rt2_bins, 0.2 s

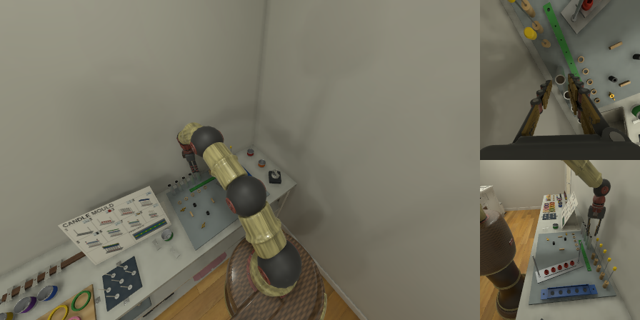R 779 -21 169, 0 -1 -100, -92 40 0, 37. Base. Camera 45 145 1054, 52 -39 -76, -60 -80 0

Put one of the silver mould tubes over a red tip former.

0 128 128 127 128 128 128 184 128 128 128
